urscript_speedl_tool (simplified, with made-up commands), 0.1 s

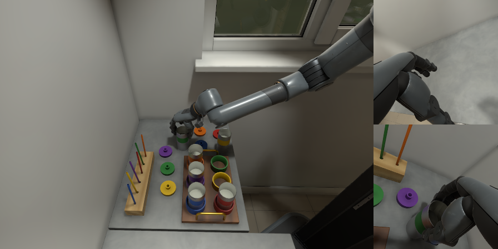R -23 592 574, -1 100 0, -90 -1 43, 47, tips 17 13 124, 26 76 125, 6 77 125, -13 41 58. L 283 383 -30, 0 100 0, 87 0 49, 96, tips 17 13 122, 29 -106 123, 6 -107 125, -18 -107 121. Base. Camera 686, 0 69 73, 100 1 0

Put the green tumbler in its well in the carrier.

right: speedl(in_tool([-0.012, -0.081, -0.110, 0.00, 0.00, 0.00]), a=5)
right: rq_move(171)
right: set_thumb([0.000, 0.000, 0.000])
right: set_index([0.000, 0.000, 0.000])
right: set_middle([0.000, 0.000, 0.000])
right: set_ring([0.000, 0.000, 0.000])
left: speedl(in_tool([0.000, 0.000, 0.000, 0.00, 0.00, 0.00]), a=5)
left: rq_move(0)
left: set_thumb([0.000, 0.000, 0.000])
left: set_index([0.000, 0.000, 0.000])
left: set_middle([0.000, 0.000, 0.000])
left: set_ring([0.000, 0.000, 0.000])
set_base([0.000, 0.000, 0.00])
